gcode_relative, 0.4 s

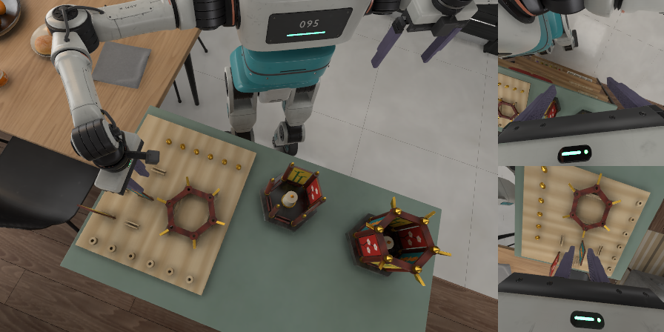R 426 -469 1033, 0 0 -100, 92 -38 0, 32. L 241 236 1183, 0 0 -100, 0 100 0, 128. Base. Camera 674 -260 1772, -32 10 -94, 16 99 5

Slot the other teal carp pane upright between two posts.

T1 G91 G1 X-10.3 Y-35.8 Z-35.1 A0.1 B-0.2 C-6.4 S35.7
